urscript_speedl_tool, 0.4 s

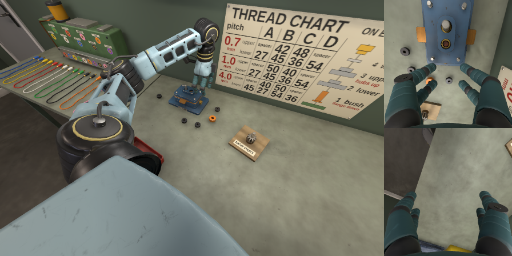R 406 244 -36, -1 100 -1, -4 1 100, 112, tips 19 -66 131, 19 66 131, -19 66 131, -19 -66 131. L 48 403 532, 1 100 0, 46 0 89, 42, tips 19 29 131, 19 -29 131, -19 -29 131, -19 29 131. Base. Head 47 52. Camera 513, 0 79 61, 100 0 0

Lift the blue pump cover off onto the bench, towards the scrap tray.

speedl(in_tool([0.001, 0.001, 0.000, 0.00, 0.00, 0.00]), a=5) # right
rq_move(0) # right
set_thumb([0.000, 0.000, 0.000]) # right
set_index([0.000, 0.000, 0.000]) # right
set_middle([0.000, 0.000, 0.000]) # right
set_ring([0.000, 0.000, 0.000]) # right
speedl(in_tool([0.112, -0.012, -0.022, 0.01, 0.01, 0.03]), a=5) # left
rq_move(158) # left
set_thumb([0.000, 0.000, 0.000]) # left
set_index([0.000, 0.000, 0.000]) # left
set_middle([0.000, 0.000, 0.000]) # left
set_ring([0.000, 0.000, 0.000]) # left
set_base([0.000, 0.000, 0.000])
set_head([0.00, 0.00])
